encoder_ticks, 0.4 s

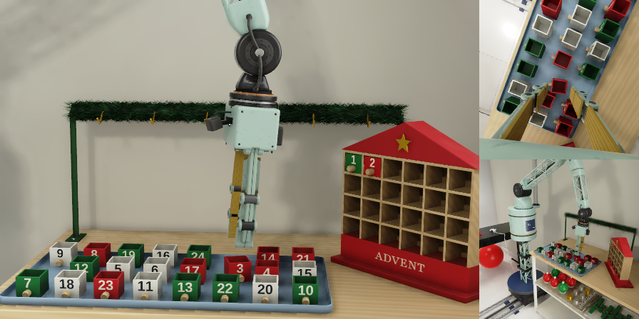R joints -3 56 107 -3 22 -8, 743 30 99, -8 -2 -100, -24 97 0, 62. Torso joints 341. Base. Camera 796 -1362 448, -4 99 -15, 100 4 1
2015,2687,3268,2018,2293,1952,62,341,0,0,2048

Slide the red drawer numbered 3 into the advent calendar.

2016,2725,3261,2012,2262,1951,62,341,0,0,2048
